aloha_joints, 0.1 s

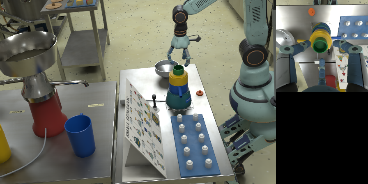R joints 6 -9 122 1 57 -66, 320 -35 272, -1 0 -100, 51 86 0, 68, tips 0 -42 146, 37 21 146, -37 21 146. Torso joints 183. Base. Camera 505 1326 1063, 3 -82 -58, -100 2 -9
[0.106, -0.165, 2.127, 0.020, 0.996, -1.151, 0.48, 0.000, -0.042, 0.146, 0.037, 0.021, 0.146, -0.037, 0.021, 0.146, 0.183, 0.000, 0.000, 0.000]

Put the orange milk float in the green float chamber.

[0.106, -0.162, 2.125, 0.020, 0.996, -1.150, 0.49, 0.000, -0.043, 0.146, 0.037, 0.021, 0.146, -0.036, 0.021, 0.146, 0.183, -0.037, 0.016, 0.002]
